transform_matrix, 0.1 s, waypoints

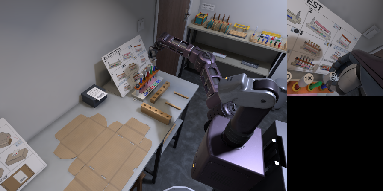R 534 -576 226, 0 0 -100, 77 -64 0, 15, tips 13 25 104, 20 52 105, 5 53 105, -8 36 47, -18 35 43. Base. Camera 191 380 843, 28 -67 -69, -91 -40 3
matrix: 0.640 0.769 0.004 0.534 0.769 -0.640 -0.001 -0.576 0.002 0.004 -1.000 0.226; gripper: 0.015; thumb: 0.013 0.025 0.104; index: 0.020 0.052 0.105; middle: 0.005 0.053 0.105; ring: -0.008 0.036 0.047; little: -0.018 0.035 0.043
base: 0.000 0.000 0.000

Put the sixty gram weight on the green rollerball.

matrix: 0.631 0.776 0.005 0.534 0.776 -0.631 0.007 -0.575 0.008 0.000 -1.000 0.226; gripper: 0.000; thumb: 0.013 0.036 0.101; index: 0.019 0.047 0.104; middle: 0.006 0.047 0.102; ring: -0.008 0.035 0.047; little: -0.018 0.034 0.043
base: 0.000 0.001 0.000
